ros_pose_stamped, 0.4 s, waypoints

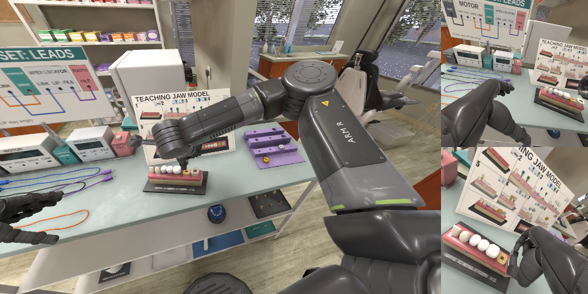R 466 -46 113, 0 0 -100, 91 -41 0, 4, tips 18 33 106, 18 59 108, 6 45 63, -10 43 56, -22 42 51. L 356 268 172, 18 -68 -71, -97 -26 0, 96, tips 15 12 123, 21 -106 124, 4 -106 125, -13 -107 122, -28 -104 102. Base. Head -21 39. Camera 91 -26 511, 70 -27 -66, -35 -94 2
right_pose: {position: {x: 0.4656, y: -0.0461, z: 0.1133}, orientation: {x: 0.838, y: 0.545, z: 0.002, w: 0.001}}
right_gripper: {position: 0.0036}
right_thumb: {thumb_x: 0.0180, thumb_y: 0.0333, thumb_z: 0.1062}
right_index: {index_x: 0.0182, index_y: 0.0587, index_z: 0.1080}
right_middle: {middle_x: 0.0063, middle_y: 0.0451, middle_z: 0.0628}
right_ring: {ring_x: -0.0105, ring_y: 0.0430, ring_z: 0.0557}
right_little: {little_x: -0.0222, little_y: 0.0416, little_z: 0.0506}
left_pose: {position: {x: 0.3561, y: 0.2683, z: 0.1717}, orientation: {x: 0.733, y: -0.562, z: 0.304, w: 0.233}}
left_gripper: {position: 0.0960}
left_thumb: {thumb_x: 0.0150, thumb_y: 0.0120, thumb_z: 0.1231}
left_index: {index_x: 0.0211, index_y: -0.1057, index_z: 0.1242}
left_middle: {middle_x: 0.0040, middle_y: -0.1062, middle_z: 0.1253}
left_ring: {ring_x: -0.0126, ring_y: -0.1069, ring_z: 0.1216}
left_little: {little_x: -0.0282, little_y: -0.1044, little_z: 0.1022}
base: {forward: 0.0000, left: 0.0000, turn_left: 0.000}
head: {pan: -0.359, tilt: 0.688}

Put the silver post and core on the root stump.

right_pose: {position: {x: 0.4646, y: -0.0372, z: 0.0853}, orientation: {x: 0.838, y: 0.545, z: 0.002, w: 0.001}}
right_gripper: {position: 0.0000}
right_thumb: {thumb_x: 0.0182, thumb_y: 0.0371, thumb_z: 0.1035}
right_index: {index_x: 0.0194, index_y: 0.0534, index_z: 0.1050}
right_middle: {middle_x: 0.0063, middle_y: 0.0446, middle_z: 0.0631}
right_ring: {ring_x: -0.0102, ring_y: 0.0425, ring_z: 0.0559}
right_little: {little_x: -0.0219, little_y: 0.0416, little_z: 0.0505}
left_pose: {position: {x: 0.3559, y: 0.2677, z: 0.1726}, orientation: {x: 0.735, y: -0.561, z: 0.303, w: 0.232}}
base: {forward: 0.0001, left: 0.0003, turn_left: 0.000}
